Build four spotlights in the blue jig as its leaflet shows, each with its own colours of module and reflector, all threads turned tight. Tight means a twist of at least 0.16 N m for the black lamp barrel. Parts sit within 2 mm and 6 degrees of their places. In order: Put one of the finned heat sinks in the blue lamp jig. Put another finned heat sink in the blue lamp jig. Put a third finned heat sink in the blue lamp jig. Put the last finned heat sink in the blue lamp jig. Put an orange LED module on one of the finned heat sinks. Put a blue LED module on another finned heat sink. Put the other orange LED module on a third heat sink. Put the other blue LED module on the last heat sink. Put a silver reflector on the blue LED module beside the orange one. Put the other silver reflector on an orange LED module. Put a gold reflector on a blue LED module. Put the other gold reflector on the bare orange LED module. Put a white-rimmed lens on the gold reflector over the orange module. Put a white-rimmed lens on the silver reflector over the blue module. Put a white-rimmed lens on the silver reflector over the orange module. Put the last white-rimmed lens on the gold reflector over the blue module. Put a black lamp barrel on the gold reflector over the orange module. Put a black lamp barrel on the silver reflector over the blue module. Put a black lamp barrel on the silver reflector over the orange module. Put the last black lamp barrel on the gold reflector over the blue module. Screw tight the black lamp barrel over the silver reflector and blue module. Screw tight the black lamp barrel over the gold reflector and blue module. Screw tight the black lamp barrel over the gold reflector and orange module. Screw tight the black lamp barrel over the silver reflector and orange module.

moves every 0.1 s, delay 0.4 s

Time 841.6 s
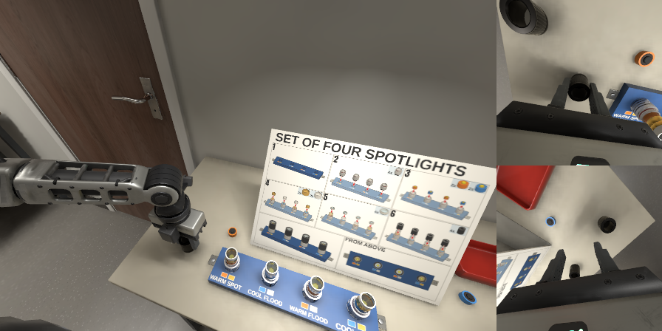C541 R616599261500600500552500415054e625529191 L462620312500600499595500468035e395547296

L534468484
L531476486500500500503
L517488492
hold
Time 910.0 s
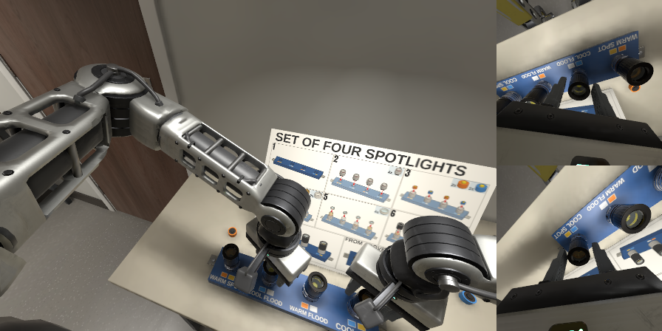C541 R556609277500600500422500562048e620554243 L513609291500600500430500571048e452530321

R500500500500444500500 L500500500500445500500
R500500500500444500500 L500500500500444500500
R500500500500444500500e501490504 L499500500500444500500e497507499
R500500500500444500500 L500500500500444500500
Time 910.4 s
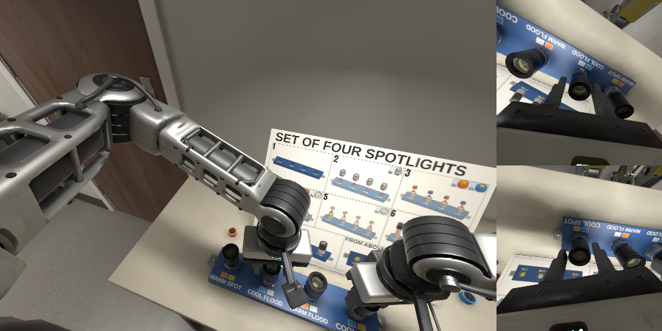C541 R555609277500600500401500486048e620551245 L513609291500600500400500498048e451533321

R500500500500445500500 L500500500500444500500
R500500500500445500500 L500500500500444500500
R500500500500444500500 L500500500500445500500e498507499
R500500500500444500500 L500500500500445500500
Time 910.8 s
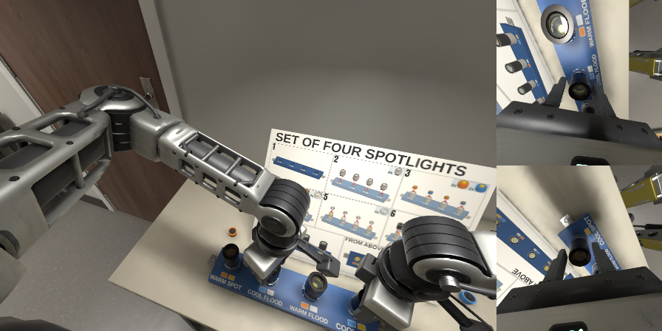C541 R556609277500600500443500418048e621548246 L513609291500600500433500425048e449537321

R500500500500444500500 L500500500500444500500
R500500500500444500500e500490504 L500500500500444500500
R500500500500444500500 L500500500500444500500
R500500500500445500500 L500500500500444500500
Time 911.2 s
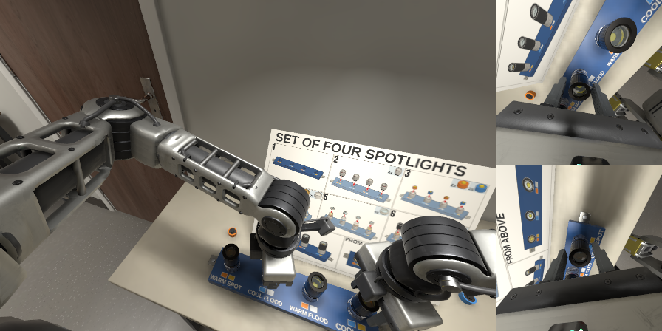C541 R556609277500600500521500402048e621545248 L513609291500600500508500400048e448541321

R500500500500445500500 L500501500500444500500
R500500500500444500500 L500500500500445500500e498509498
R500500500500444500500 L500500500500445500500
R500500500500444500500e499491504 L500500500500444500500
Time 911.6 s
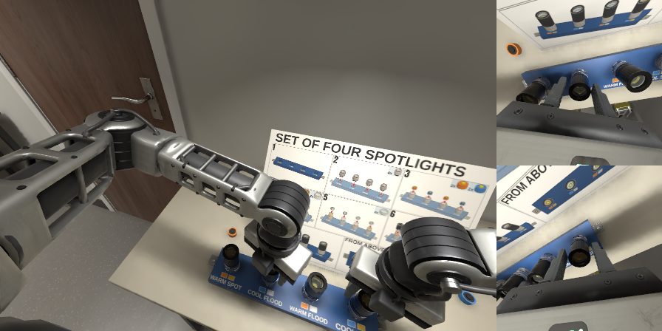C541 R556609277500600500586500448048e621541249 L513609291500600500579500438048e447546320

R500500500500444500500 L500500500500444500500
R500500500500444500500 L500500500500444500500
R500500500500457500500 L500500500500457500500
R500499500500479500500 L500500500500478500500
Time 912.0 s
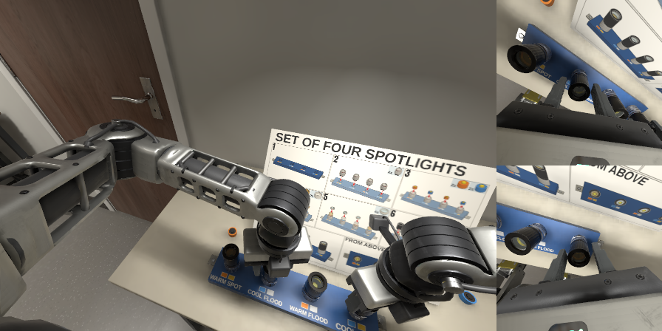C541 R556609277500600500596500527048e621539250 L513609291500600500599500515048e446550318

R500500500500494500500 L500500500
hold
hold
R500500500500501500478 L500500500500501500478
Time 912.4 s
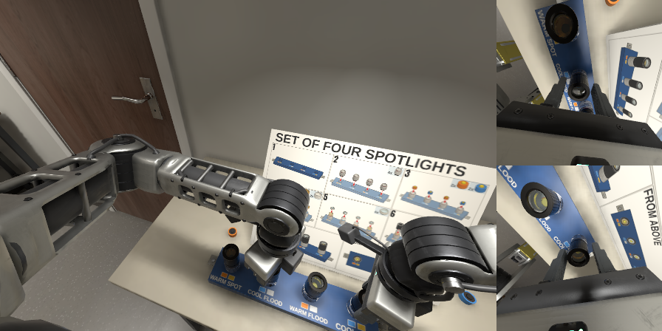C541 R556609277499600500557500582048e621535251 L513609291500600500567500574048e445556316

hold
hold
hold
R500500500500503500500 L500500500500504500500
